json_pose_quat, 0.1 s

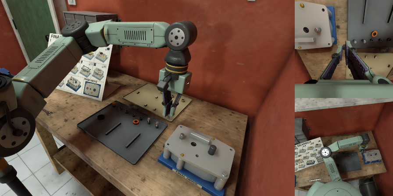R 678 -46 118, -1 0 -100, -44 90 0, 6. Base. Camera 410 -372 432, 40 74 -54, 89 -46 4
{"arm": {"position": [0.678, -0.046, 0.118], "rotation": [0.003, 0.226, -0.974, 0.001], "gripper": 0.006}, "base": [0.000, 0.000, 0.000]}

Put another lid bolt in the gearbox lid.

{"arm": {"position": [0.702, -0.095, 0.130], "rotation": [0.002, 0.339, -0.941, 0.005], "gripper": 0.000}}
